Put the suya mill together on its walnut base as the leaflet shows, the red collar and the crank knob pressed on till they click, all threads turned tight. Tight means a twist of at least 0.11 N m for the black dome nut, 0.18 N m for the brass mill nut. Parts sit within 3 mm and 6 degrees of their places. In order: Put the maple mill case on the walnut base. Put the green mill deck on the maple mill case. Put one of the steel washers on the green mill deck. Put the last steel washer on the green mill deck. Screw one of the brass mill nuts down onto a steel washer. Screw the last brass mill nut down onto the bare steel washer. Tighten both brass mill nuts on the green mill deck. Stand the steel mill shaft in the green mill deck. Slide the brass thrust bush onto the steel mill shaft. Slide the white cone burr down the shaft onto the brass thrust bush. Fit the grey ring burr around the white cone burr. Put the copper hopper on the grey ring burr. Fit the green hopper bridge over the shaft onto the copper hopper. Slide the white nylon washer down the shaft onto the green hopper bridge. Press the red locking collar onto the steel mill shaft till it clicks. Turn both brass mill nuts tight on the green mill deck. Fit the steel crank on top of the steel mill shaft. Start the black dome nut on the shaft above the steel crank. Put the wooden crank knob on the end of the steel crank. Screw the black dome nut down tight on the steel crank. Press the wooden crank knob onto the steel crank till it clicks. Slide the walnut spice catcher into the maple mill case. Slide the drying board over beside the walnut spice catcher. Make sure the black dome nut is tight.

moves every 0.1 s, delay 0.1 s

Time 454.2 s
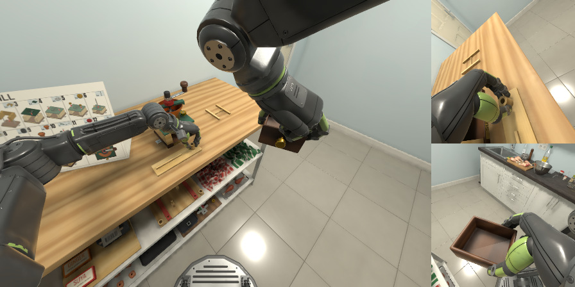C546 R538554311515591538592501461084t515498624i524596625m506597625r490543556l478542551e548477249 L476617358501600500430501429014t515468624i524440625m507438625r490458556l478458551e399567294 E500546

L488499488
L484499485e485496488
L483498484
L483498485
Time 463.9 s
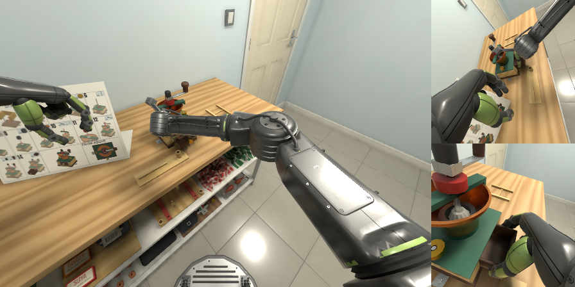C546 R466611367473590534575498566086t514496624i523598625m506598626r490543556l478542551e532557307 L422557309500600501459501409034t515477624i524429625m506428625r490459566l478461559e368550241 E500546

Rt501491499i500508499m500508500r500500503l500500502
Rt501493499i500504499m500505499r500500504l501498505
Rt501497500r500499503l500499503
Rr500498506l501498505
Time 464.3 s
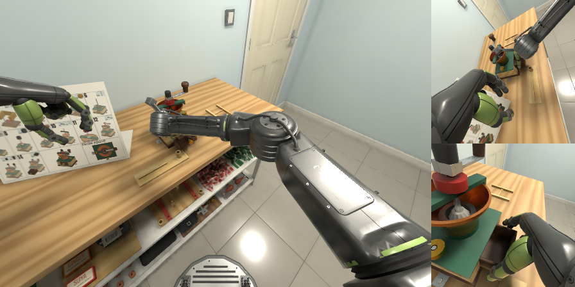C546 R466611367473590534575498566096t515488623i523605625m506605625r490543559l478541553e532557307 L422557309500600501459501409034t515477624i524429625m506428625r490459566l478461559e368550241 E500546

hold
Rr500500502
Ri501504499r500500502l500500502
hold
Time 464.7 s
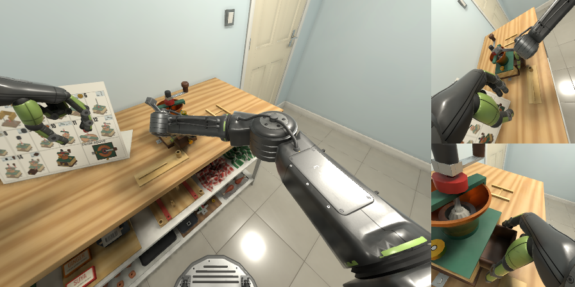C546 R466611367473590534575498566096t515488623i523602625m506605625r490541564l479539558e532557307 L422557309500600501459501409034t515477624i524429625m506428625r490459566l478461559e368550241 E500546

hold
R509499490i499500500r500499501e510504503
R516499481i500499500e521509506
R519499479e524512505 Le500500499
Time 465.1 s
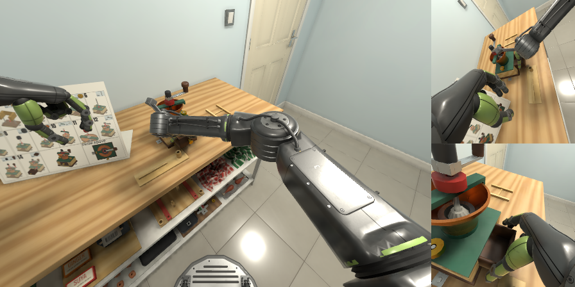C546 R468611366473590534575498566096t515488623i524606624m506605625r490541566l478539560e534558308 L422557309501600501459501409034t515477624i524429625m506428625r490459566l478461559e369550241 E500546

R517500478e520514503
R509501477
R500505475
R494505476 L500499499
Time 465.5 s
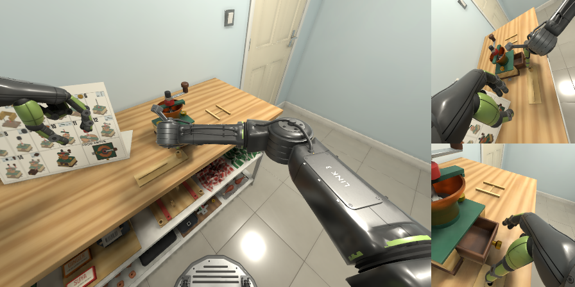C546 R473611356472590534575498566096t515488623i524605624m506605625r490540566l478539560e543563309 L422557309500600501459501409034t515477624i524429625m506428625r490459566l478461559e368550241 E500546

R490507477
R488507480
R486505486
R485502500
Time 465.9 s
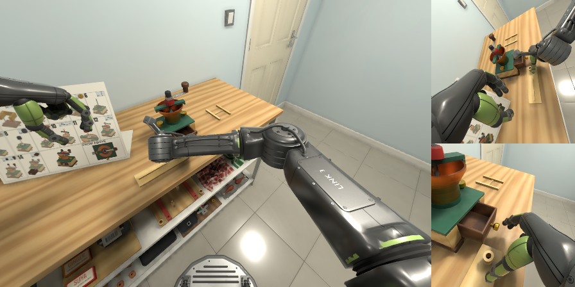C546 R470614347473590534575498566096t515488623i524605624m506605625r490540566l478539560e539566308 L422557309501600500459501409034t515477624i524429625m506428625r490459566l478461559e368550241 E500546

R484500513
R484499518
R485498518e480504493
R489498514e484506493
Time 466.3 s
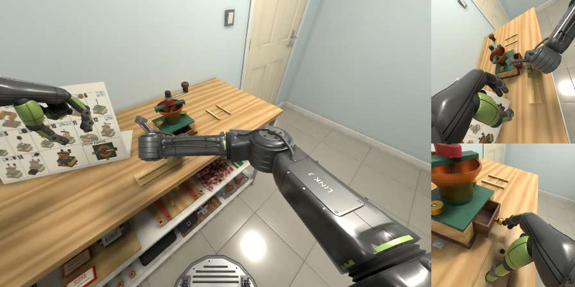C546 R462615351473590534575498566096t515488623i524605624m506605625r490540566l478539560e531567306 L422557309500600501459501409034t515477624i524429625m506428625r490459566l478461559e368550241 E500546

R493499509e488502495
R497498504
hold
hold
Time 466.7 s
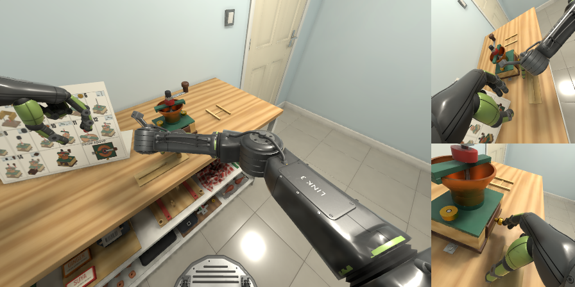C546 R458615355473590533575498566096t515488623i524605624m506605625r490540566l478539560e527568304 L422557309500600500459501409034t515477624i524429625m506428625r490459566l478461559e368550242 E500546

hold
hold
R500499500
R499499501
R499499502
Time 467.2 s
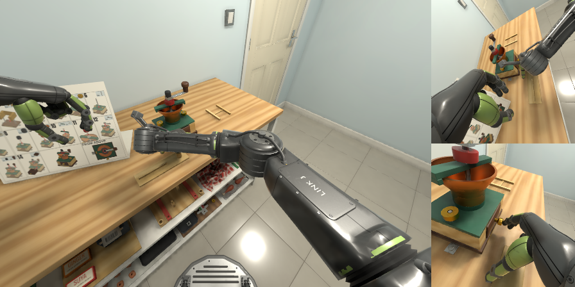C546 R458615356473590534575498566096t515488623i524605624m506605625r490540566l478539560e527568304 L422557309500600501459501409034t515477624i524429625m506428625r490459566l478461559e368549242 E500546

R499499502
R499499502
R499499502
R501499498i501500500
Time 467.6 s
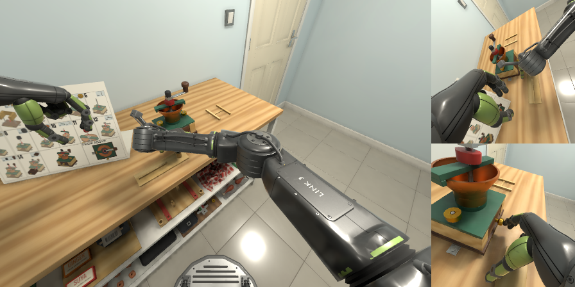C546 R457615357473590534575498566096t515488623i523605624m506605625r490540566l478539560e525568304 L422557309500600501459501409034t515477624i524429625m506428625r490459566l478461559e368550242 E500546

hold
R502499499i501500500m500500501
hold
hold
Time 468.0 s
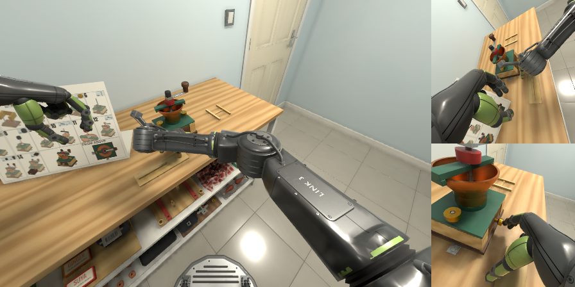C546 R457615357473590534575498566096t515488623i523605624m506606625r490540566l478539560e525568303 L422557309501600500459501409034t515477624i524429625m506428625r490459566l478461559e368550242 E500546

hold
R505499495i501499500
R508499491i500497500
R506499493i500500501
Ri500502500
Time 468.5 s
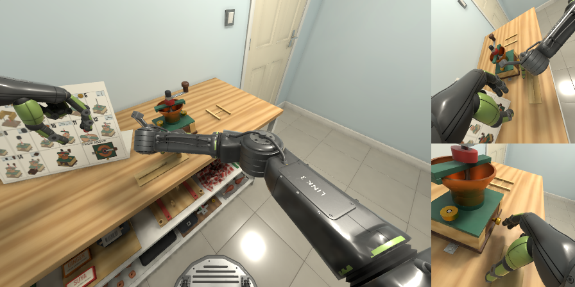C546 R459615355473590534575498566096t515488623i524603624m506606626r490540566l478539560e528568304 L422557309501600501459501409034t515477624i524429625m506428625r490459566l478461559e369549242 E500546

R501499498
hold
R502496498 Lt500503500i500497500m500497500
R507484495
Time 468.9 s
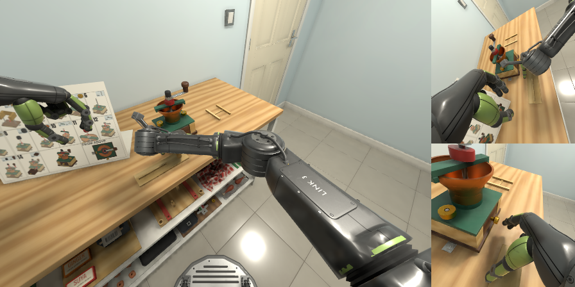C546 R459615354473590534575498566096t515488623i524605624m506606626r490540566l478539560e528568304 L422557309500600501459501409034t515477624i524429625m506428625r490459566l478461559e368550242 E500546

R512472491t500508501i500493501m500495499 L503500500t500503500m500498500
R519468489500498500500t500514501i500485501m500489499 L510508506500502500500
R526471488499495499500t500514501i500486501m500488500e529477511 L518517514500504500500
R531476490497491497500i500489500m500487501e536472510 L525523521500506501500
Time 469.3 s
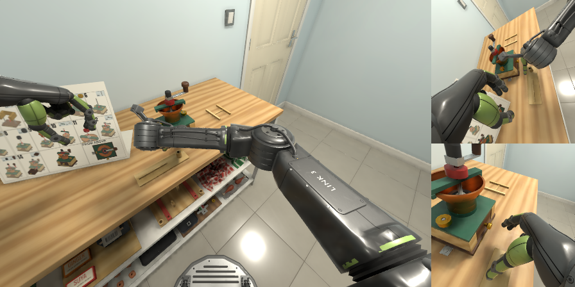C546 R464606351472590534574498567088t515495624i524596626m506600625r490540566l478539560e534564307 L423559311501600500458501409040t515480624i524426625m506425625r490459566l478461559e369550243 E500546

R533479490495487496500i500496499m500489500e540478508 L528527524500507501500e505500523
R538478489495485496500t499502498i500496500m500495500e546482505 L529530524501507500500e506507525
R543477486496485495500m500497500 L529532524501507500500e508509527
R544471486497485495500t500504500 L530528524501507500500
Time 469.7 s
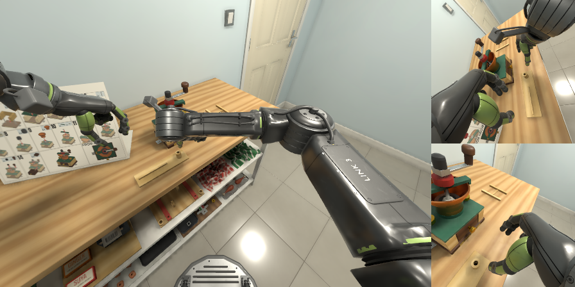C546 R478596346472593523561498579066t515505625i524586625m506586625r490540566l478539560e553555311 L434571321500600500450500414040t515481624i524426625m506425625r490459566l478461559e371550253 E500546

R544474486496486495500i500498500m500498500 L530529524500507500500
R544475486496486495500t501509500i499495500m500495499r500500498l501500498 L529530524501507500500
R544474486497485495500t500504500i500498500m500498500r500500499l501500500 L529530524501506500500
R544474486497485494500t500499500i500502500m500501500r500500501e548485482 L528529524501506500500
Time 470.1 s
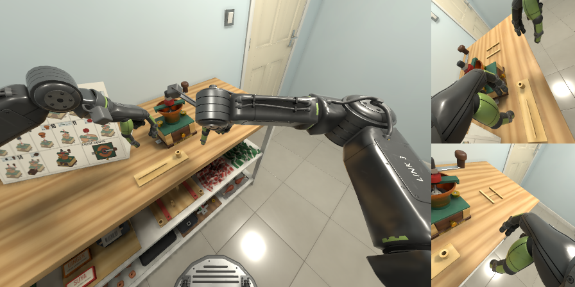C546 R497585340475596513542499591058t515510625i524583626m506583625r490540566l478539559e575548308 L447584332500600500440500420040t515481624i524426625m506425625r490459566l478461559e375554266 E500546

R544474486498485494500r500500501l500500501e546484478 L528528523501507500500
R544474486498486495500 L524525520501507500500
R544474486498486495500 L519522516500506500500
R544474486498485494500 L514521511
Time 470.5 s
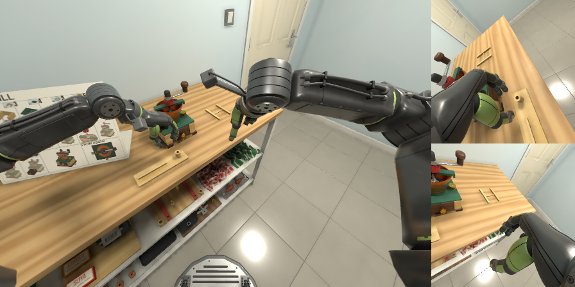C546 R517574334481598505520499598060t515510625i524584626m506584625r490540566l479539560e596542299 L458597343500600500432500426040t515481624i524426625m506425625r490459566l478461559e383559279 E500546

R543475486499485494500 L509521506501501500500
R543475485500486494500 L504519502
R542475485500486494500 L502515500
R539476487500486494500 L500508499
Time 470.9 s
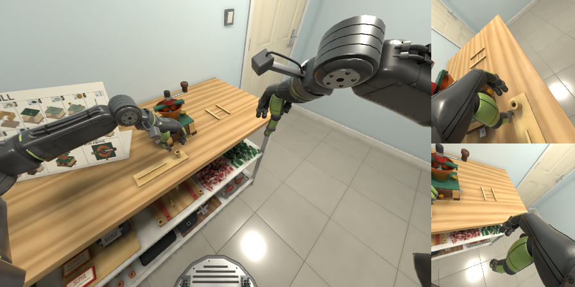C546 R536563328489599501498499600060t515509625i524585626m506584625r490540566l479539560e613541285 L462606347500600501430500429040t515481624i524426625m506425625r490459566l478461559e386563282 E500546

R536479488500487495500
R531482489500489495500
R526484491500491496500 L500499499
R521487493500493497500
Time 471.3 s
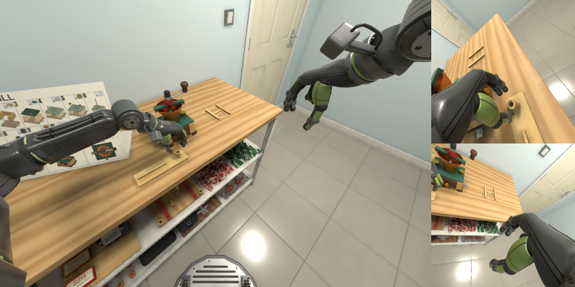C546 R552554323497600500479500598060t515509625i524585626m506584625r490540566l479539560e622541273 L462609347500600501430501429040t515481624i524426625m506425625r490459566l478461559e386564282 E500546

R516490494500495498500
R509494496500497498500
R502498498500499499500e502497496
R499499499e501496497
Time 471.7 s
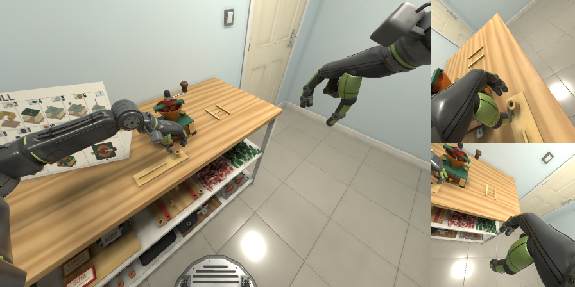C546 R560550321500600500471500596060t515509625i524585626m506584625r490540566l479539560e625542269 L462609347500600501430501429040t515481624i524426625m506425625r490459566l478461559e386564282 E500546

Re500499500
hold
hold
hold
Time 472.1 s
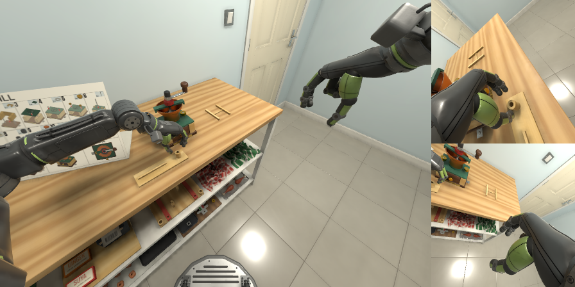C546 R560550321500600500471500596060t515509625i524585626m506584625r490540566l479539560e625541268 L462609347500600501430501429040t515481624i524426625m506425625r490459566l478461559e386564282 E500546

hold
R499499498 L499499499
R498499498 L498499498
hold
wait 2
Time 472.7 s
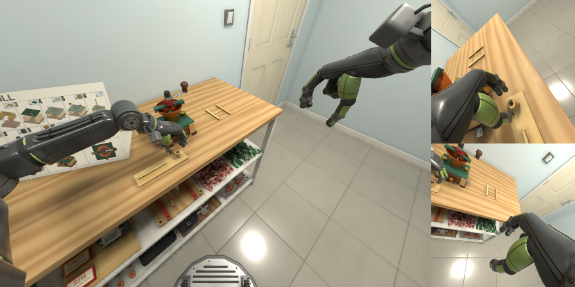C546 R559550321500600500471500596060t515509625i524585626m506584625r490540566l479539560e625541268 L462609347500600501430501429040t515481624i524426625m506425625r490459566l478461559e386564282 E500546

L500509499
L500519499t500496500i500504500m500504500
L500519499t500495499i499501500m500503499
L500514499500500499500t500497500i500503500m500503500
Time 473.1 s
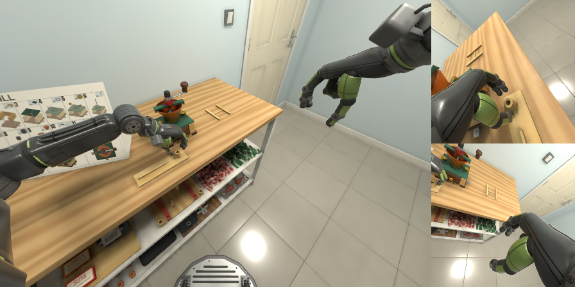C546 R559550321500600500471500596060t515509625i524585626m506584625r490540566l479539560e625541268 L462613347500600501430500429038t515480624i524427625m506426625r490459566l478461559e386566282 E500546

L499507499t500497500i500501500m500502500
Lt500500501m500501500
Lt500497499i500501500m500502499
Lt500495500i500504500m500505500
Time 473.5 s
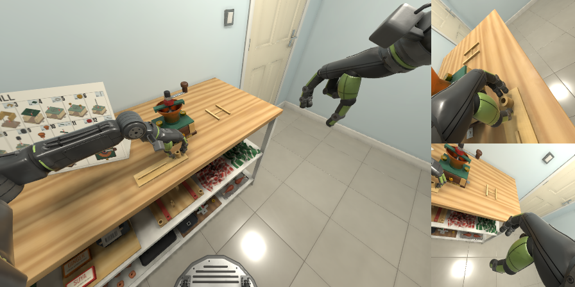C546 R559550321500600500471500596060t515509625i524585626m506584625r490540566l479539560e625541268 L462617347501600501430501429031t515476624i524429625m506430625r490459566l478461559e386568281 E500546

L500499499
Li500504500m500504500
Lt500496500i500504500m500505500
Lt500496500i500504500
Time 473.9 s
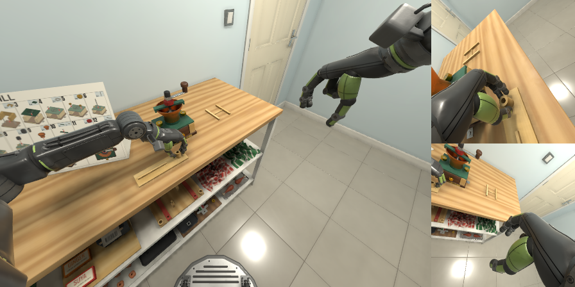C546 R559550321500600500471500596060t515509625i524585626m506584625r490540566l479539560e625541268 L462617347501600501430501429022t515471624i524433625m506435625r490459566l478461559e386568281 E500546

Lt500499500i500504500m500504500
Lt500502500i500504500m500499500
Li500504501m500499500
Li500504500
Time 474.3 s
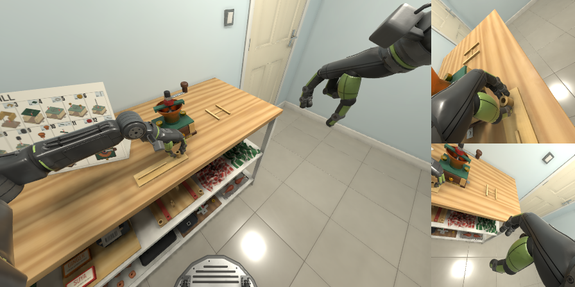C546 R559550321500600500471500596060t515509625i524585626m506584625r490540566l479539560e625541268 L462617347501600501430501429018t515471625i524438625m506438625r490459566l478461559e386568281 E500546

Li500506500
Lt500496499i499502499m500502499
Lt501491498i499503499m500504499r500500498l500500498
Lt501492498i499501499m500503499r500500497
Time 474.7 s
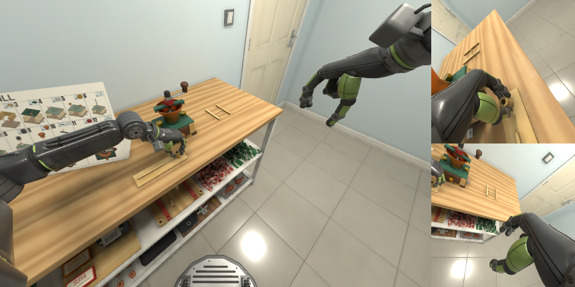C546 R559550321500600500471500596060t515509625i524585626m506584625r490540566l479539560e625541268 L462617347501600501430501429017t515472625i524442626m506437625r490459566l478461559e386568281 E500546

Lt500494499i500503499r500500497l501500497
Lt500494499i499504499m500502499r500500497
Lt500493498i499505498m500503499r500500497l501499498
Lr500500497l500500498
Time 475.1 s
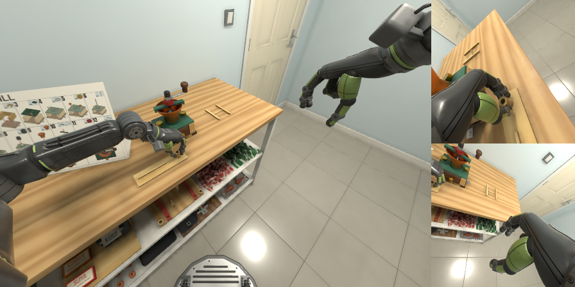C546 R559550321500600500471500596060t515509625i524585626m506584625r490540566l479539560e625541268 L462617347501600501430501429015t515470624i524441626m506439625r490460562l479461556e386568281 E500546

L501499500r500500497l500500498
L506499504r500499497l500499498e505496507
L511499508e510497512
L514499510
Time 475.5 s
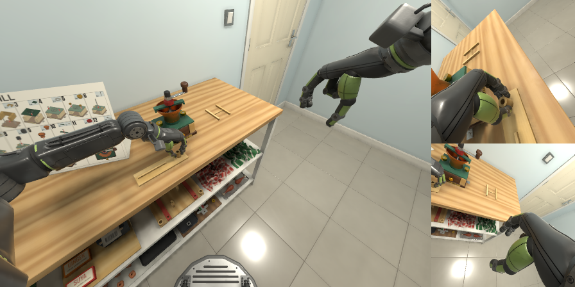C546 R559550321500600500471500596060t515509625i524585626m506584625r490540566l479539560e625541268 L463617348501600501430501429014t515470624i524442625m506439625r490459559l479460554e387567283 E500546

L515498512t501492498r500499499l500499498
L515498512
L515499511
L514499511
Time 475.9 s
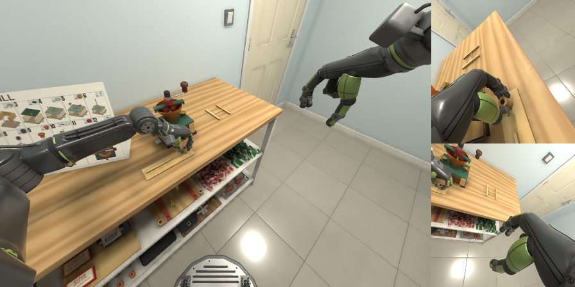C546 R559550321500600500471500596060t515509625i524585626m506584625r490540566l479539560e625541268 L469617353501600500430501429014t515470624i524442625m506439625r490458557l478458552e393568288 E500546

L513499510
L511499508
L508499506
hold
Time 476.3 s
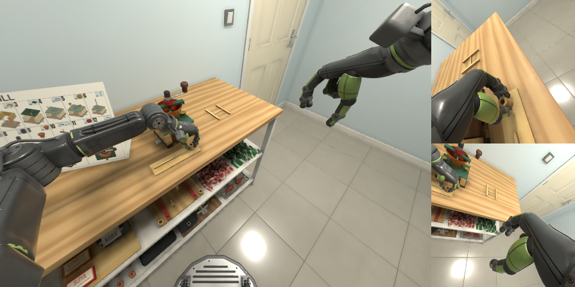C546 R559550321500600500471500596060t515509625i524585626m506584625r490540566l479539560e625541268 L475617358501600500430501429014t515470624i523442625m506439625r490458557l478458551e398568293 E500546

L501498500t501494499i500502499
Lt500498500i500501500m500501500
L499499499t500501500i500499500m500499500
Lt500503500i500497500m500497500
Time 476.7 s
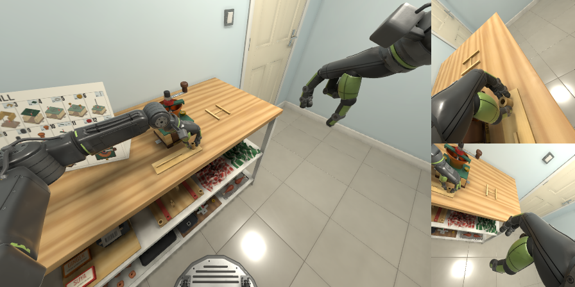C546 R559550321500600500471500596060t515509625i524585626m506584625r490540566l479539560e625541268 L476617359501600501430501429015t515470624i524441625m507439625r490458557l478458551e400568294 E500546

Lt500505500i500495500m500495500
Lt500508500i500489500m500491500r500502503l500501501
Lt500505500m500493500r500502506l501502505
Ll500501504
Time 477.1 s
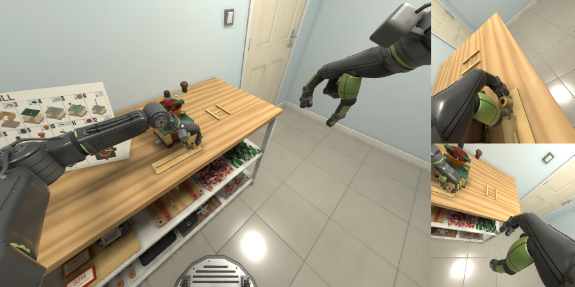C546 R559550321500600500471500596060t515509625i524585626m506584625r490540566l479539560e625541268 L476617359501600501430501429030t514477624i524433625m507431625r490459559l478459552e399568294 E500546

Ll500501502
Li500499500r500500502l500500502
Lr500500502
Lr500500502
Lr500500502l500500502
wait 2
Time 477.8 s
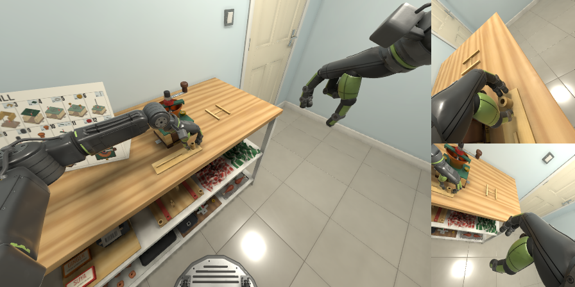C546 R559550321500600500471500596060t515509625i524585626m506584625r490540566l479539560e625541268 L476617359501600501430501429034t514478624i524429625m507429625r490460565l478460558e399568294 E500546

L500484499l501501501
L500468499500499500500
L499456500500496500500
L499452500500494500500
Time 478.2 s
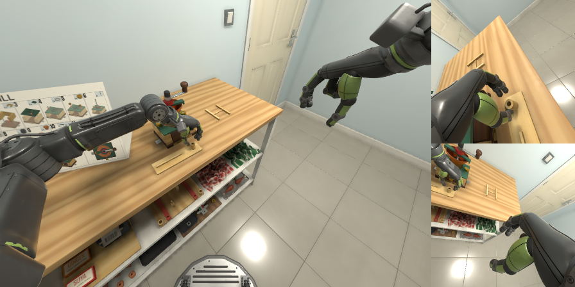C546 R559550321500600500471500596060t515509625i524585626m506584625r490540566l479539560e625541268 L476608359501600501431501428034t514478624i524429625m507429625r490460566l479461559e399566294 E500546

L498450501500494500500e502474504
L496450504500494500500
L490452510500493500500
L484456516500492500500
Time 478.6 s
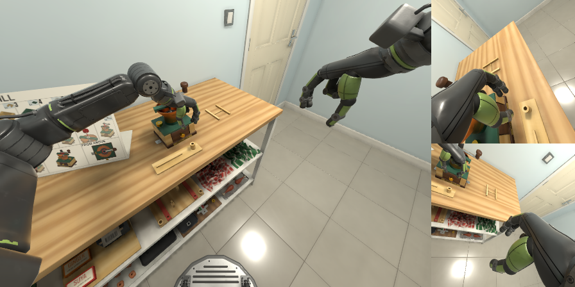C546 R559550321500600500471500596060t515509625i524585626m506584625r490540566l479539560e625541268 L475587360501600501438501421034t514478624i524429625m507429625r490460566l479461559e400555296 E500546

L479460522500492500500
L475465526500492500500
L474468527500493500500
L474469527500493500500
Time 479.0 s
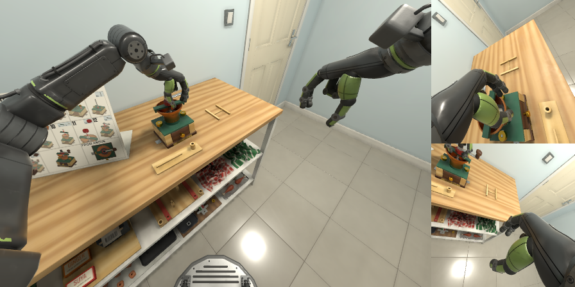C546 R559550321500600500471500596060t515509625i524585626m506584625r490540566l479539560e625541268 L465570371501600501449501414034t514478624i524429625m507429625r490460566l479461559e403548297 E500546

L476471525500494500500
L479475522500494501500
L483486518501495501500
L486497513501497500500
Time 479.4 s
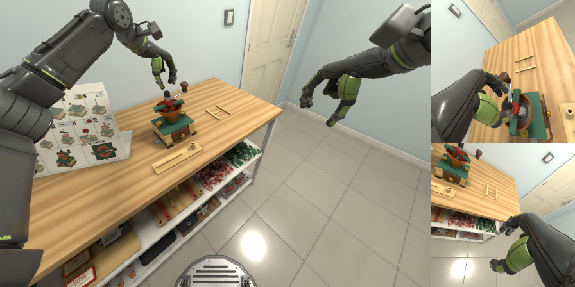C546 R559550321500600500471500596060t515509625i524585626m506584625r490540566l479539560e625541268 L455559382500600500457500410034t514478624i524429625m507429625r490460566l479461559e409541300 E500546

L492507507501498500500
L497512502e498503500
L499509499
L499502498500500500500
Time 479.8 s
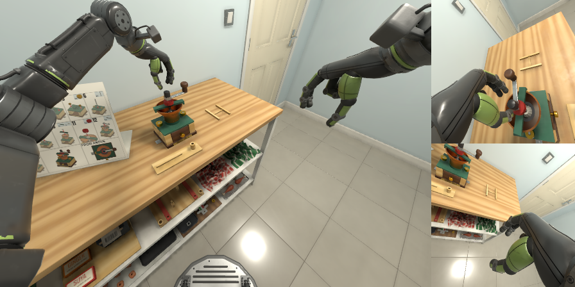C546 R559550321500600500471500596060t515509625i524585626m506584625r490540566l479539560e625541268 L453562385500600501459501409034t514478624i524429625m507429625r490460566l479461559e410541300 E500546

hold
hold
L499510499
L499521499
L498521499
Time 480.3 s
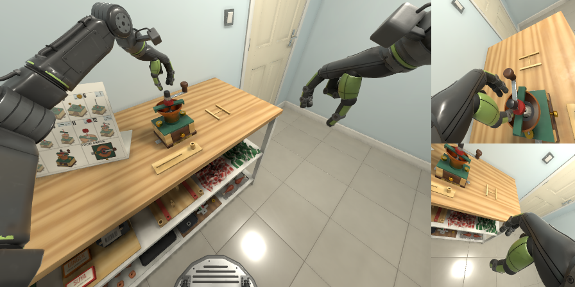C546 R559550321500600500471500596060t515509625i524585626m506584625r490540566l479539560e625541268 L452564385500600501459501409034t514478624i524429625m507429625r490460566l479461559e409542300 E500546

L498514499
L499507498
hold
L500499499
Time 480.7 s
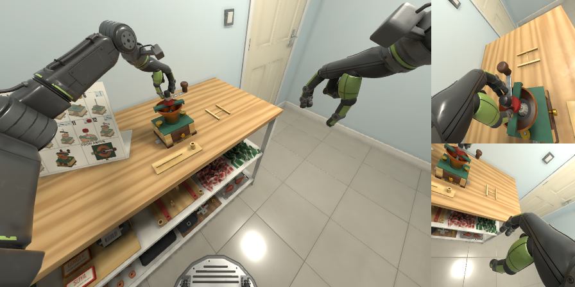C546 R559550321500600500471500596060t515509625i524585626m506584625r490540566l479539560e625541268 L452571385500600500459501409034t514478624i524429625m507429625r490460566l479461559e407546300 E500546

Lt501494500i500505500m500505500
Lt501496500i500501500m500501500
Lt502484496i499507498m499507498r500499498l500500499
Lt500496500i500504500m500505500r499500500l500500501
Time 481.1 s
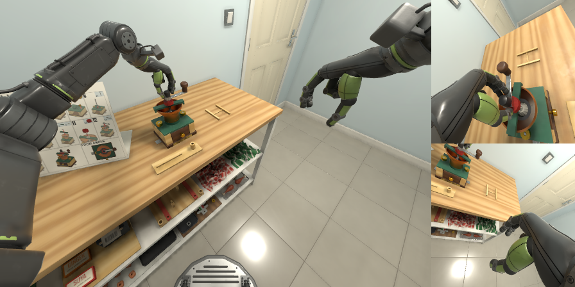C546 R559550321500600500471500596060t515509625i524585626m506584625r490540566l479539560e625541268 L452572385500600501459501409028t515474624i524432625m507432625r490460566l479461559e407546300 E500546

Lm500503501r500500501l500500501
Lt499507501i500502501m500497501
Lt499500500i499500500m500501500
Lt501483495i499507498m500509497r500500498l500500498
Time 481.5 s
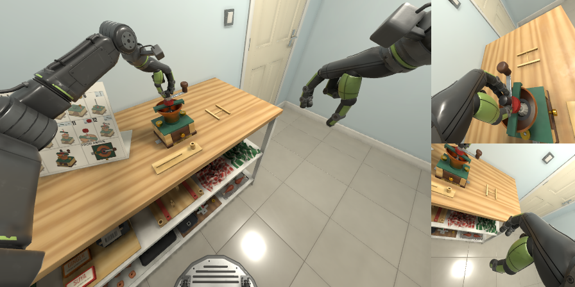C546 R559550321500600500471500596060t515509625i524585626m506584625r490540566l479539560e625541268 L452571385500600501459501409021t515471624i524436625m506434625r490460566l479461560e407546300 E500546

Lt503468488i498514495m499517493r500500497
Lt504465483i498518493m499518491l501500497
Lt504468484r500500497l501499497
L498499498t504468484m499519491r500500497
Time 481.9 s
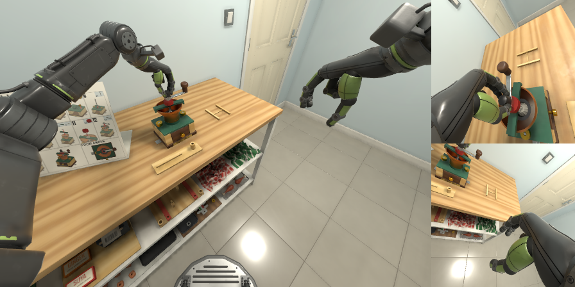C546 R559550321500600500471500596060t515509625i524585626m506584625r490540566l479539560e625541268 L452572385500600500459501409014t515466623i523438625m506436625r490460564l479461558e407546300 E500546

L497498498r500500497l500500498
Lt503470486m500518492r500500497l500500498
Lt502475489i498512496m502517493l500500498
L499498498t500483494i498508498m502513495r500499497l500499498
